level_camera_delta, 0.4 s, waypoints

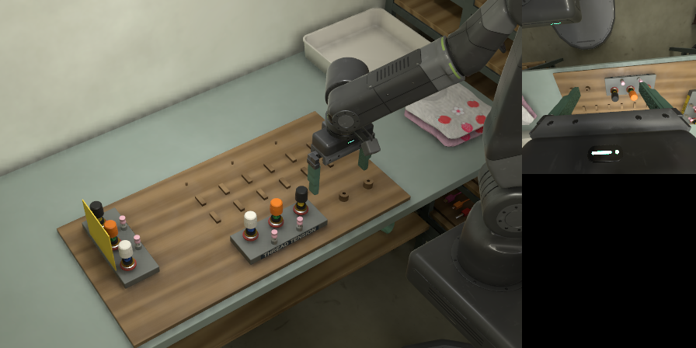R 149 1093 1103, 0 100 0, -83 0 -56, 110. Base. Camera 2091, 0 70 71, 100 0 0

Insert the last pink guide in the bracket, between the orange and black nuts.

R506504498500500500500 B500500500
